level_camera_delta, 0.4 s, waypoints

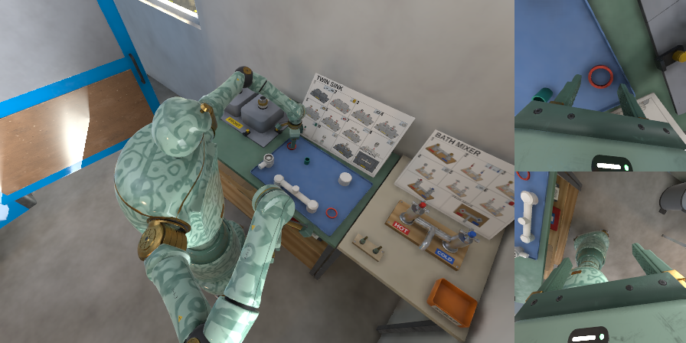R 21 686 236, 0 100 0, -10 0 -100, 110. L 163 1015 887, 0 100 0, -1 0 100, 67. Base. Camera 1067, -2 83 56, 100 3 0

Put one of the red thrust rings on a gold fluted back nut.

R500500500 L501534502500500500500 B500500500
